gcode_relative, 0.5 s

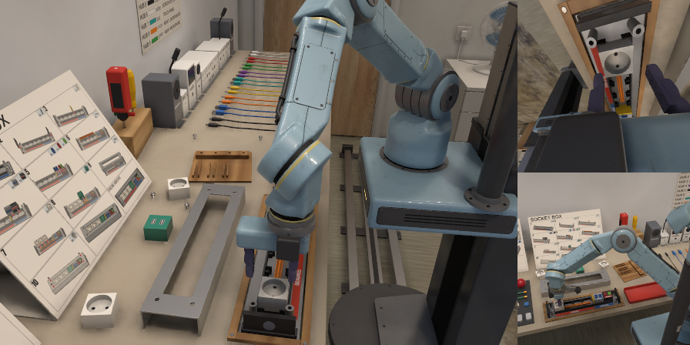R 345 521 925, 0 0 -100, 100 -4 0, 54. Base. Camera 332 1052 1405, 10 -86 -50, -99 -12 1

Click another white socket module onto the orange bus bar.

G91 G1 X70.7 Y-80.1 Z19.3 A-0.1 B-0.3 C-18.7 S54.1
